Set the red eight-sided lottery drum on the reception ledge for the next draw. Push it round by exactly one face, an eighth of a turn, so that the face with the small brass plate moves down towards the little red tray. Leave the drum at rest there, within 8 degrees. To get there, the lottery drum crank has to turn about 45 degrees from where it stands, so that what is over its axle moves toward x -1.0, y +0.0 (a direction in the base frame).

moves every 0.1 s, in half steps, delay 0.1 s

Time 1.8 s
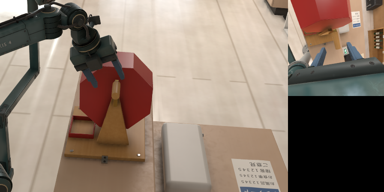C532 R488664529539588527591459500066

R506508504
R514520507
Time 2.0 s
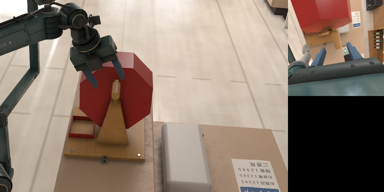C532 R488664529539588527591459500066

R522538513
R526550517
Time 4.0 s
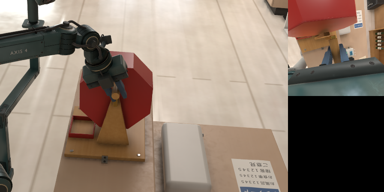C532 R496679534539588526591459500022

R496500500499500498500
R489500500500500496493
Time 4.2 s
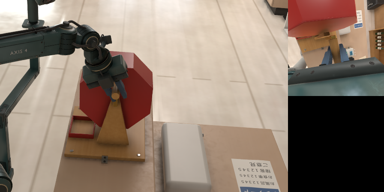C532 R496679534539588526591459500022

R480502499500500494504
R470506499500500496500
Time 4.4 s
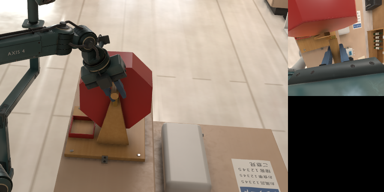C532 R495679534542587526590456500022

R465510499500500494500
R465514499500500494500
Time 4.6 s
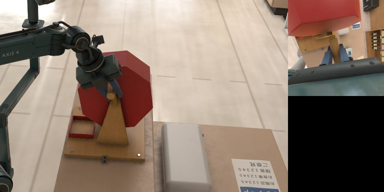C532 R492679534545585527589453500022

R470518499500500494500
R472520500500500494500
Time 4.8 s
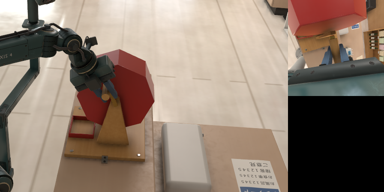C532 R489680534548584527587450500022

R476520499500500496500
R480518499499500498500
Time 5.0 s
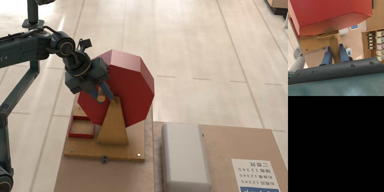C532 R486682534551582526585447500022

R488512498499500498500
hold
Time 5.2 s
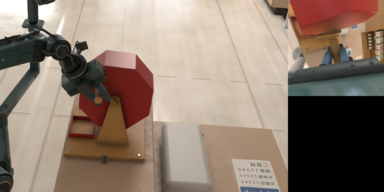C532 R485683534552581526584446500022

R496504500
hold
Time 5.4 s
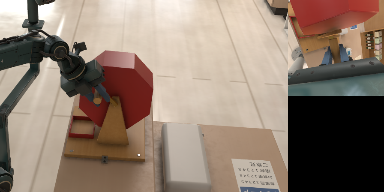C532 R485683534553581527584445500022

hold
R496504500500500504540
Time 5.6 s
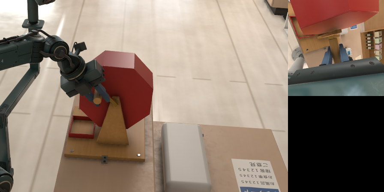C532 R485683534553581527584445500022

R496502500500500504540
R495500498500500504540
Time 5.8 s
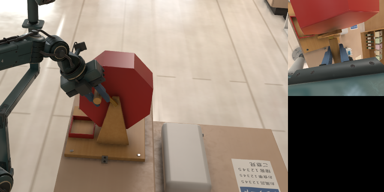C532 R484684534552581526584446500022

R490494497500500504540
R481474490501500508530
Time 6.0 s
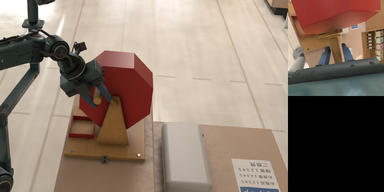C532 R484684533551582526585447500047

R469456482501500513500
R456438470500500517500
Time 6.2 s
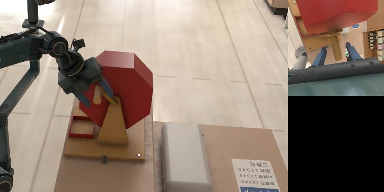C532 R481680532549583527586450500062

R447428465502498521500
R452434465501500519500
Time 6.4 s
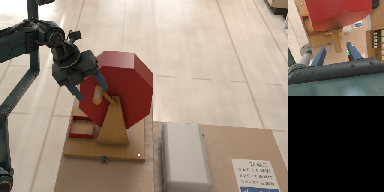C532 R476673529543586527590455500066

R461446468500500515500
R474466478500500511500
